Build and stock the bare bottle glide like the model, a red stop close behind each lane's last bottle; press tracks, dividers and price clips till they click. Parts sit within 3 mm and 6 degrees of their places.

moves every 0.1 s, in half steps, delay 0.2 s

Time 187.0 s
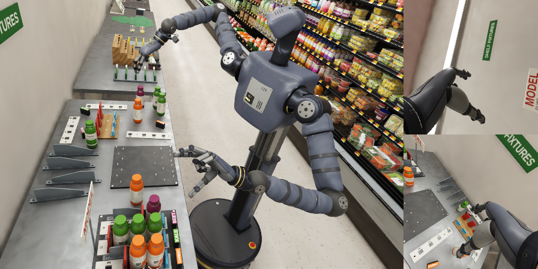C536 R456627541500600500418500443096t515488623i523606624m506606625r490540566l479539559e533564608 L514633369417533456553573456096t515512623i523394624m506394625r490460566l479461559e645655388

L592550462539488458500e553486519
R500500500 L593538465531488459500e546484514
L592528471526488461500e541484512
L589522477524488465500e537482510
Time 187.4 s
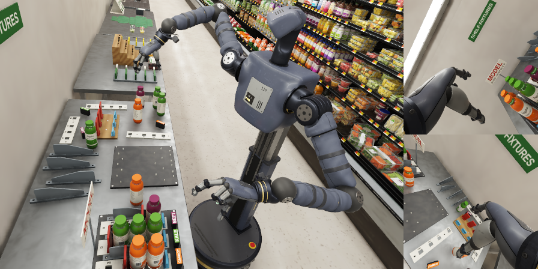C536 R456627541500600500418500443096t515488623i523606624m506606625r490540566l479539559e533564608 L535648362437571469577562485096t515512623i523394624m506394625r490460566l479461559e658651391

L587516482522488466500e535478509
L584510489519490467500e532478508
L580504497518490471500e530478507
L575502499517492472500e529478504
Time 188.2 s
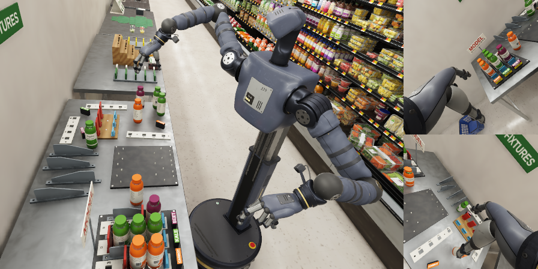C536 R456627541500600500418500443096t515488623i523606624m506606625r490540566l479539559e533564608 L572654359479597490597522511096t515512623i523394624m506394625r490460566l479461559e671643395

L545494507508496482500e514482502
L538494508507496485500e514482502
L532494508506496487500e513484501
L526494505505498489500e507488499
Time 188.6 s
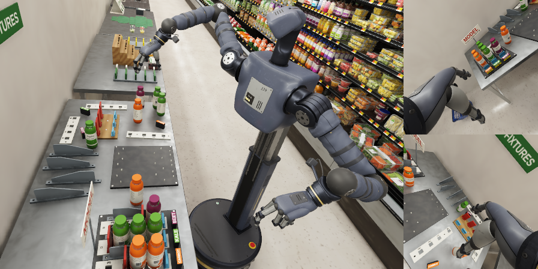C536 R456627541500600500418500443096t515488623i523606624m506606625r490540566l479539559e533563608 L583653361493600496599508515096t515512623i523394624m506394625r490460566l479461559e674640396

L518496504503500493500e504494500
L513498501502500495500e503496499
Le503496499
hold
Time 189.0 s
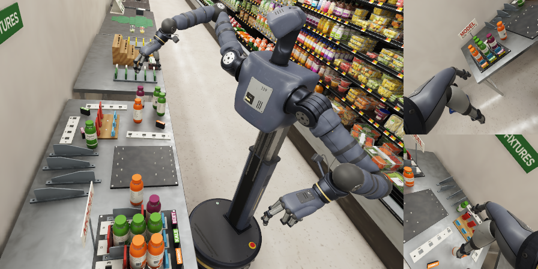C536 R456627541500600500418500443096t515488623i523606624m506606625r490540566l479539559e533564608 L588652362499600500599501516096t515512623i523394624m506394625r490460566l479461559e676638396

hold
R502510501500492500500t500505501i500492501m500495500
R504524500500482500500
R509556500500474500500i501493501m500495500
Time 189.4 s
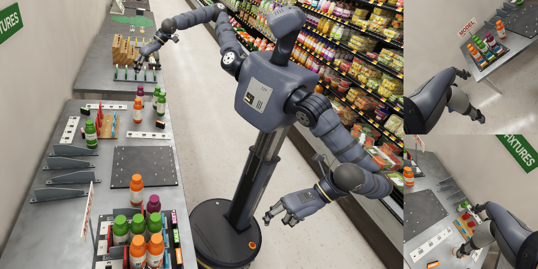C536 R456627541500600500418500443096t515488623i523605624m506606625r490540566l479539559e533564609 L589652362500600500599500516096t515512623i523394624m506394625r490460566l479461559e676638396

R511586500500472500500t500506500m500495500
R511602500500472500500m500495500
R509606500500474500500t500510502i500496501r500500499
R507606499500472500500t500501500i500500499 L500500500
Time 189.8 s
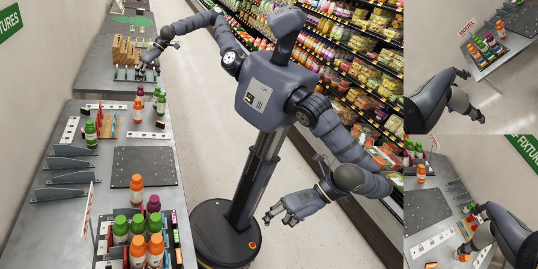C536 R458641541500600500430500428088t515495624i524597626m506599625r490540566l479539559e529573611 L589652362500600500599500516096t515512623i523394624m506394625r490460566l479461559e676638396

R503606497500470500500t500499500
R499606497500468500500i500502499
R495606498500466500500
R494606499500466500500r500500501
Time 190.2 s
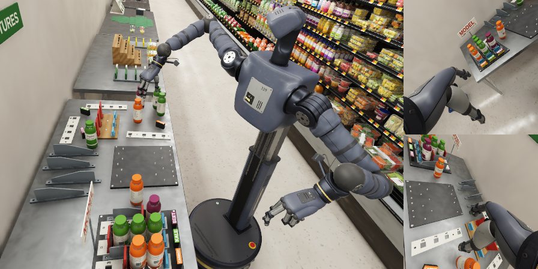C536 R459664541500600500447500415083t515498625i524596625m506597625r491540566l479539559e521585612 L589652362500600500599500516096t515512623i523394624m506394625r490460566l479461559e676638396

R494608499499464502500
R498606499501464503500
R501606503502464501500
R509606509502464501500
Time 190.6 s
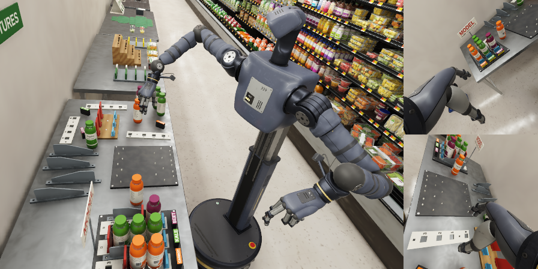C536 R458687540500600499470499404084t515498624i524596625m506597625r491540566l479539559e511599608 L589652362500600500599500516096t515512623i523394624m506394625r490460566l479461559e676638396

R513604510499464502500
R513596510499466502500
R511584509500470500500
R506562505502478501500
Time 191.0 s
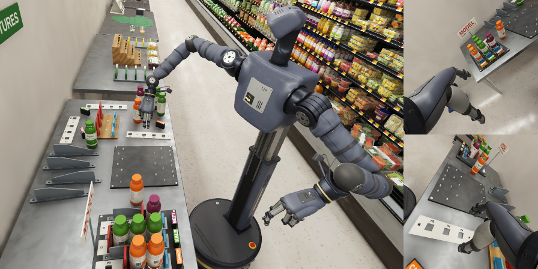C536 R460709542501600500496500400084t515498624i524596625m506597625r491540566l479539559e504612602 L589652362500600500599500517096t515512623i523394624m506394625r490460566l479461559e676638396

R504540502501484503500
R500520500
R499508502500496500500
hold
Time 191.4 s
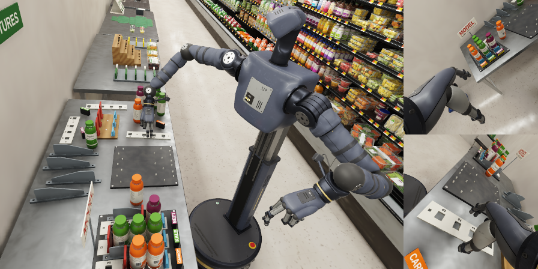C536 R461721543500600500511500401084t515498624i524596625m506597625r491540566l479539559e501619598 L589652362500600500599500517096t515512623i523394624m506394625r490460566l479461559e676638396

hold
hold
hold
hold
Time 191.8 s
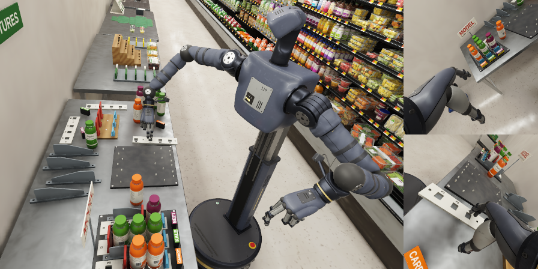C536 R461722543500600500512500401084t515498624i524596625m506597625r491540566l479539559e501619598 L589652362500600500599500516096t515512623i523394624m506394625r490460566l479461559e676638396

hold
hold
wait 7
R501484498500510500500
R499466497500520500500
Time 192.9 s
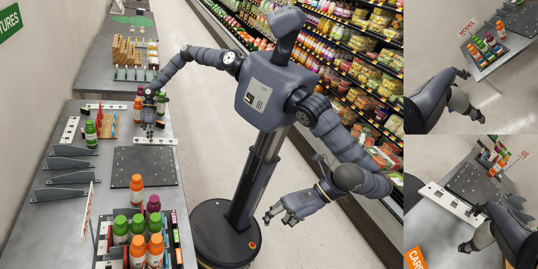C536 R461722543500600500512500401084t515498624i524596625m506597625r491540566l479539559e501619598 L589652362500600500599500516096t515512623i523394624m506394625r490460566l479461559e676638396

R497450497500528500500
R494442495500534500500
R488438492500536500500
R485438489500536500500
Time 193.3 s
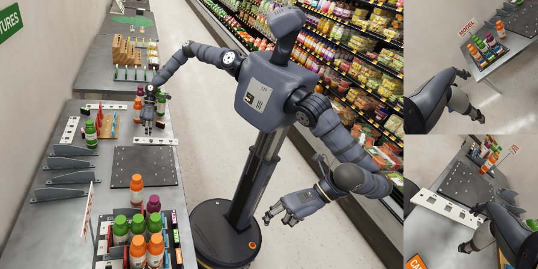C536 R460712542500600500493500400084t515498624i524596625m506597625r491540566l479539559e504611602 L589652362500600500599500516096t515512623i523394624m506394625r490460566l479461559e676638396

R480440487500536500500
R476442485500538500500
R474450484498538499500
R474458484498536499500
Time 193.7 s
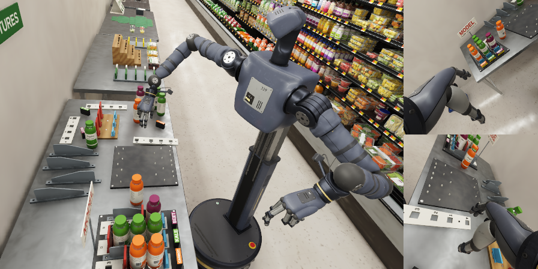C536 R456699540500600501466500406084t515498624i524596625m506597625r491540566l479539559e508604606 L589652362500600500599500516096t515512623i523394624m506394625r490460566l479461559e676638396

R472468485500536500500
R469476486500538500500
R469484486500538500500
R467488485500538500500
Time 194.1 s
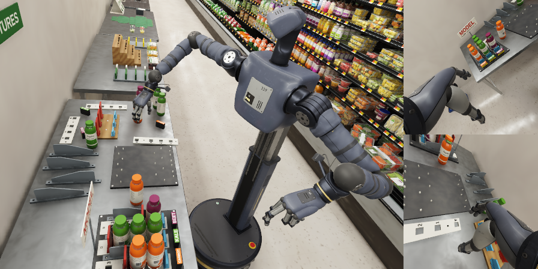C536 R450692537500600500443500418084t515498624i524596625m506597625r491540566l479539559e509602606 L589652362500600500599500516096t515512623i523394624m506394625r490460566l479461559e676638396

R469492486500538500500
R468494488500538500500
R468498488500538500500
R468500488500536500500
